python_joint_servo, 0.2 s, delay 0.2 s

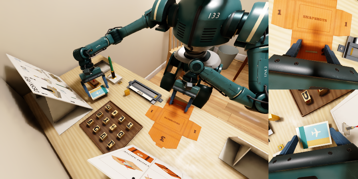R joints 53 51 -43 76 -96 86 -56, 545 -328 47, 14 38 -91, 94 -33 0, 99. L joints 38 28 -66 131 -160 107 73, 372 78 17, 49 -1 -87, -1 -100 0, 70. Torso joints 335. Base. Camera 803 174 570, -52 -46 -72, -60 79 -8
right.servo_j([0.917, 0.883, -0.742, 1.330, -1.684, 1.503, -0.975])
right.gripper.move(0.099)
left.servo_j([0.662, 0.488, -1.151, 2.289, -2.787, 1.869, 1.281])
left.gripper.move(0.070)
torso.move(0.335)
base.move(0.000, 0.000, 0.000)

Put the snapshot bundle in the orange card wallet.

right.servo_j([0.940, 0.889, -0.736, 1.343, -1.676, 1.533, -0.959])
right.gripper.move(0.090)
left.servo_j([0.665, 0.484, -1.160, 2.284, -2.779, 1.859, 1.309])
